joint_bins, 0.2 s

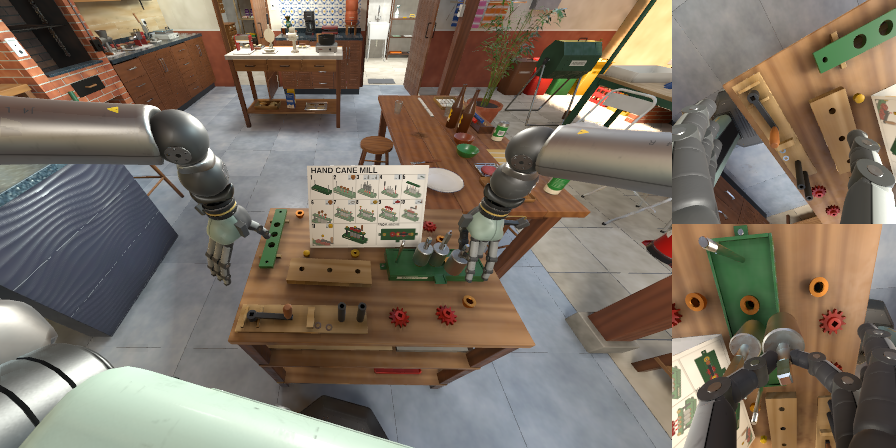R joints 114 35 -124 92 -69 19 -47, 579 -248 182, 0 0 -100, -98 -20 0, 8, tips 0 -14 143, 23 79 145, 0 12 145, -23 87 141. L joints 139 59 -137 129 -73 16 -47, 413 315 223, 0 -1 -100, 94 -35 1, 126, tips 0 76 145, 23 -74 147, 0 -74 147, -23 -74 147. Torso joints 751. Base. Camera 134 17 679, 68 15 -72, 22 -98 0

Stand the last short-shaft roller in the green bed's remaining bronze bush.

125 125 121 110 131 133 108 0 128 128 128 128 128 128 128 128 128 128 128 128 129 128 128 128 127 129 128 255 128 128 128 128 128 128 128 128 128 128 128 128 127 128 128 128
